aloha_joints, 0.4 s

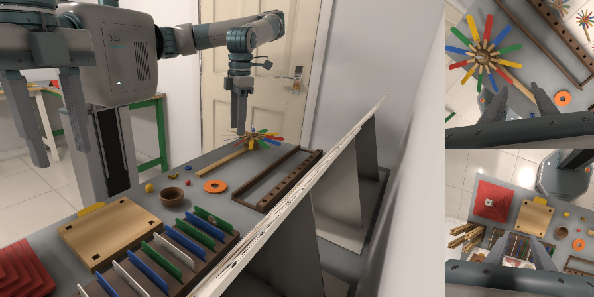R joints 122 76 -110 125 -78 95 -132, 444 -421 212, 0 0 -100, 0 100 0, 50. L joints 101 28 -103 120 -85 79 134, 491 80 121, -1 1 -100, 69 -73 -1, 58. Torso joints 660. Base. Camera 809 -586 356, -45 81 -39, 87 49 2
[1.768, 0.485, -1.794, 2.090, -1.480, 1.378, 2.332, 0.45, 2.132, 1.320, -1.923, 2.174, -1.356, 1.651, -2.302, 0.39, 0.660, 0.000, 0.000, 0.000]

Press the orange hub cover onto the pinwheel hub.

[1.688, 0.153, -1.770, 1.806, -1.501, 1.368, 2.227, 0.65, 2.133, 1.321, -1.922, 2.176, -1.355, 1.651, -2.300, 0.39, 0.660, 0.000, 0.000, 0.000]
